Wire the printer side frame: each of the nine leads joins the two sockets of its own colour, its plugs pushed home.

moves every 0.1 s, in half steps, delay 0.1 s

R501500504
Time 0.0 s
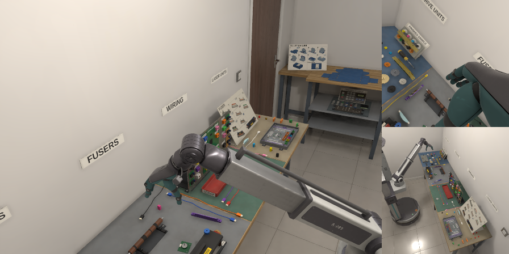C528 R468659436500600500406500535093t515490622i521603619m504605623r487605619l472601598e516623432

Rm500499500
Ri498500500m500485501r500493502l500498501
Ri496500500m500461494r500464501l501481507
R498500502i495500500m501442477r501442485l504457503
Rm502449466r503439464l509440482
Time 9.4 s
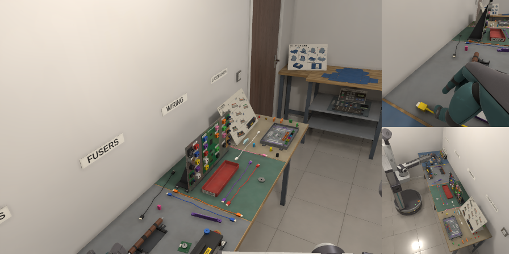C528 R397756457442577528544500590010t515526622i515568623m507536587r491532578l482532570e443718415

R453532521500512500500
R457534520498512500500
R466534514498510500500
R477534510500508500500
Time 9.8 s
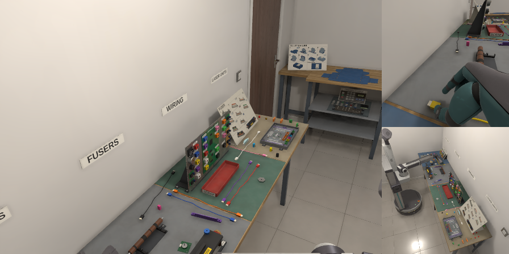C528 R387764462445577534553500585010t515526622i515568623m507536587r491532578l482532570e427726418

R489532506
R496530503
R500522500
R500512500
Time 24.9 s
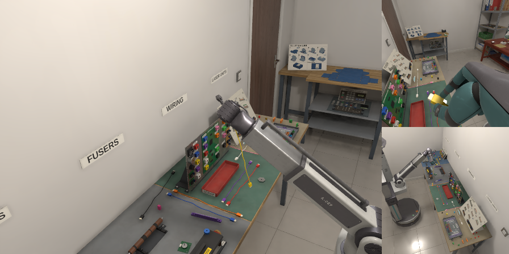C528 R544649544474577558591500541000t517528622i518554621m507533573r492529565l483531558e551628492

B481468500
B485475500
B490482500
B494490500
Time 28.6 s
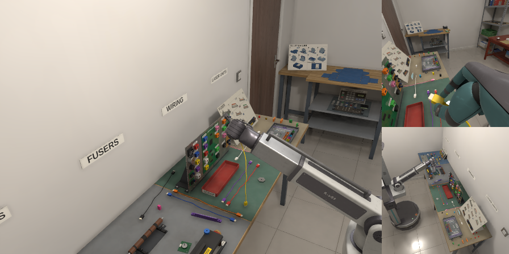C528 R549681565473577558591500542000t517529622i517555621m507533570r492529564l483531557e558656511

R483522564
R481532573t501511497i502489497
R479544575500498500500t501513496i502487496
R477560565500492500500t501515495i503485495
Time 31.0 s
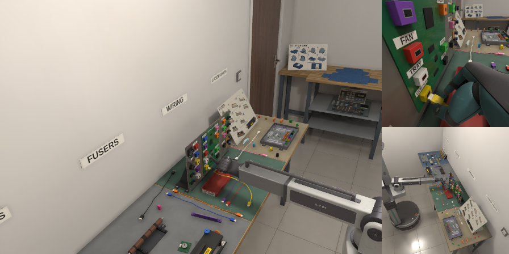C528 R517757604446577534554500584000t518528622i517554621m507533570r492529564l483531557e551719546

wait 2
R500498500
hold
R500500500
hold
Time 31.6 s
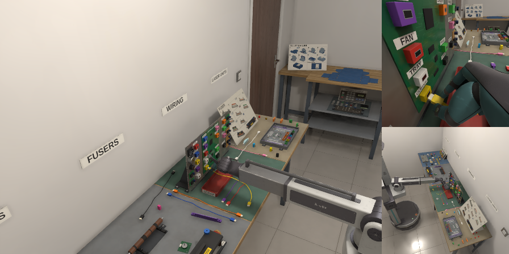C528 R517756603446577534554500584000t518528622i517554621m507533570r492529564l483531557e551719546

hold
R499504508498492502500
R501506514496486503500
R503506518496482503500
R503506518496482503500
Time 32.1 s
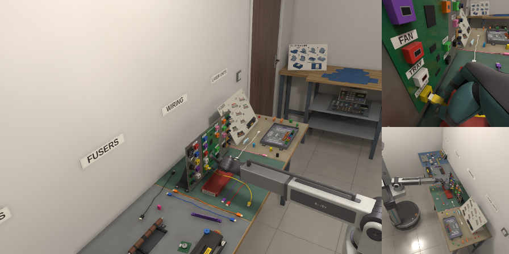C528 R517757606442577528546502589000t518528622i517554621m507533570r492529564l483531557e555720550

R500504512
R497502507
R494500503
hold
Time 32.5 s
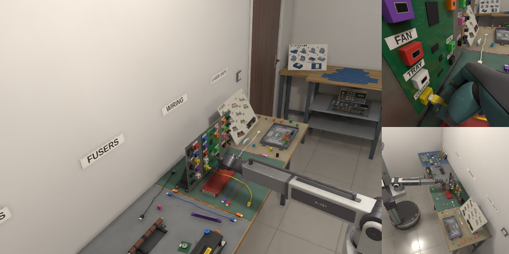C528 R516758607440576525542503591000t517528622i517554621m507533570r492529564l483531557e556720552

R496498501501500496500
R494498501501498494500
R496498503498494500500t500513496i501492497r500500499
R499500504497492507500t501515495i502489496
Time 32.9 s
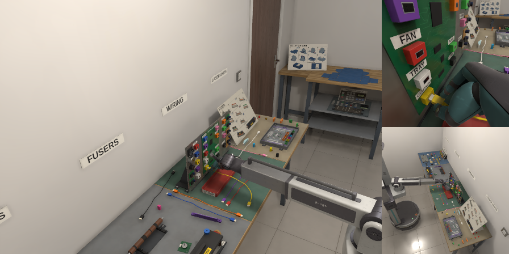C528 R516758607442578524541502591000t517528622i517555621m507533570r492529564l483531557e555719552

R498502502498498513500t502516495i503486495
R498502498499506516500t502510497i502491497
R497502496498510511500t502512496i501488496
R495500497500510500500t503513496i501486495
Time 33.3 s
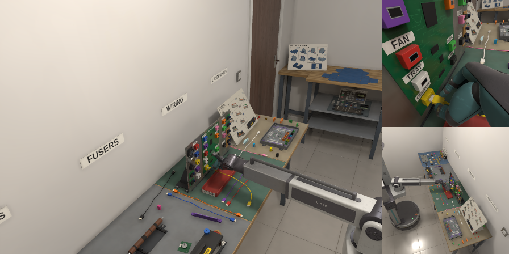C528 R516758607435572524542508591000t516530622i517556621m507533570r492529564l483531557e558721553

R496498499502504489500t503515495i502483494
R496496501503496485500t503518494i503482493
R496498503503494493500t503520492i503481492
R498502502501498504500t503521492i503481492
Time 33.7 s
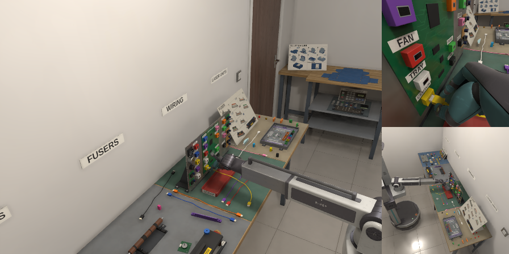C528 R516757608440576525542503591000t516530622i519555621m507533570r492529564l483531557e556720552

Ri501480491
Rt504520492
hold
Ri502481492
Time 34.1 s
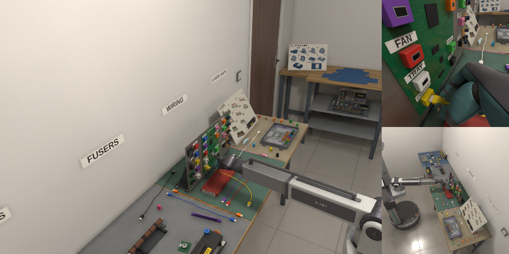C528 R516757608438575525542504591000t516530622i518555621m507533570r492529564l483531557e556720552

hold
R496500499498508502500
R497498496496518503500
R497496494496524503500
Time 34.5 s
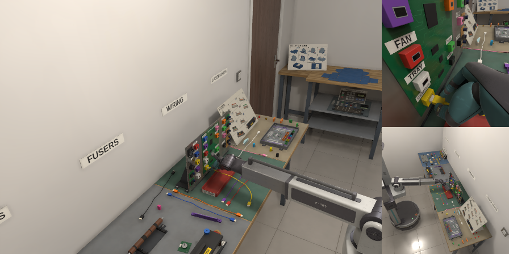C528 R516757607439574527545505589000t516530622i517555621m507533570r492529564l483531557e556720552

R497498494498524502500
R497500494505518505500
R497502496509512506500
R498502502503500506500
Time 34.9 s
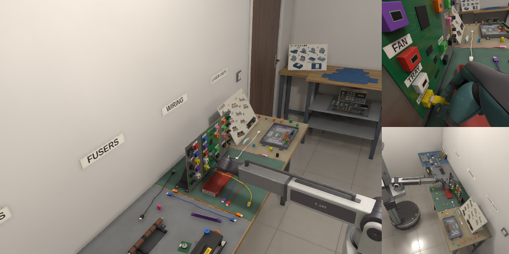C528 R516757606441571538558506581000t516530622i517555621m507533570r492529564l483531557e551721548

R499502508494488503500t504518494i503482493
R497498507487492498500t505520493i504480492
R494496503486502492500
R494496499495508493500
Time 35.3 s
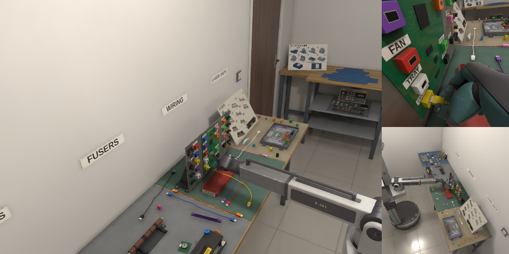C528 R516757607441574531556511582000t516529622i517554621m507533570r492529564l483531557e551718551

R493500497506508497500t506521492i504482493
R496502499509502503500
R496502503505496505500
R497502505501496504500
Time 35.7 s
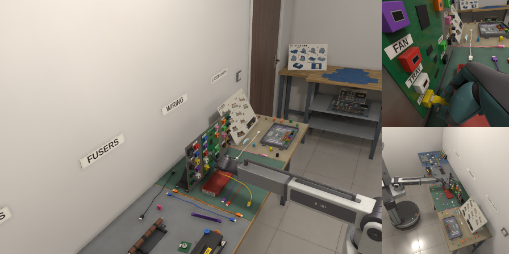C528 R515757607441573534557508582000t517529622i517554620m507533570r492529564l483531557e551720549

hold
R496500503
hold
R496500503500498502500
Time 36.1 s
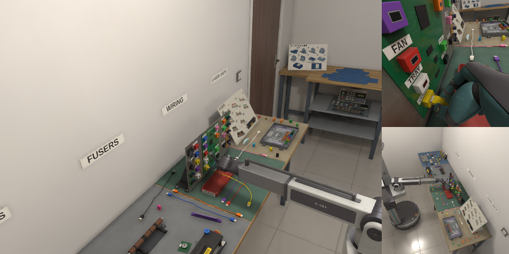C528 R515757607440573534557508582000t517529622i517554620m507533570r492529564l483531557e551720550

R499502504505492505500
R499502506510486508500
R499502504513490516500
R498504502516496521500
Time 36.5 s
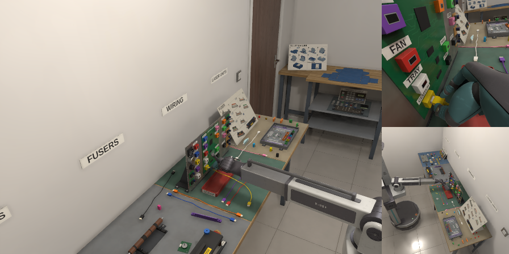C528 R516757607433566534550507586000t517529622i517554620m507533570r492529564l483531557e556723549

R498504500517500525500
R498504500515500526500
R500504500514500524500t501520493i503485494
R498504500514500520500t501522492i503483493
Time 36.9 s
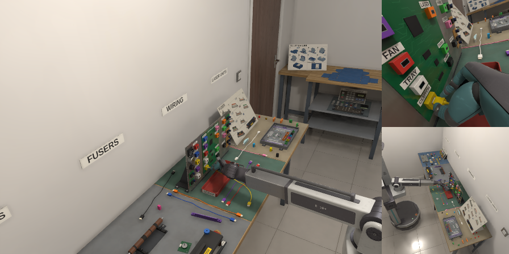C528 R515757607423549540549506587000t518529622i517554621m507533570r492529564l483531557e561731546

R498504498513506516500t499521493i503482492
R496504499510508510500t500522492i502479491
R494504503503498506500t501523491i502478490
R497500505496488501500
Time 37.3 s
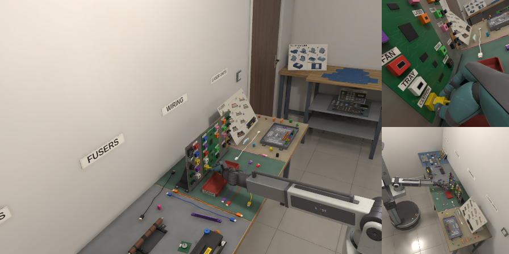C528 R515757607420540545550504586000t516530622i517555621m507533570r492529564l483531557e561736544

R496498503487500498500
R494496501481514497500
R494498501487506498500
R495500505500492498500
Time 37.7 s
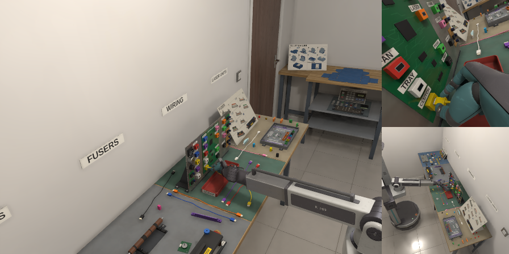C528 R515757607421544542552512585000t515530622i517555621m507533570r492529564l483531557e560731546

R497502507511486502500
R497504505515488505500
R494504501503504506500
R491502497490516502500
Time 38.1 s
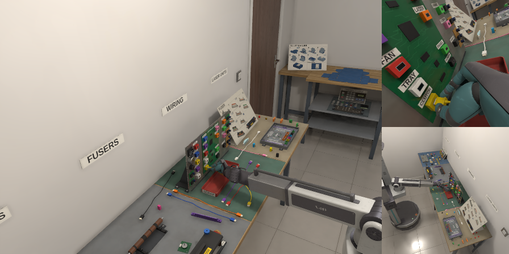C528 R515757608417540540546507589000t515530622i517555621m507533570r492529564l483531557e563734546

R492500499491508497500
R494500503499496496500
R494502503504494497500
R494502503
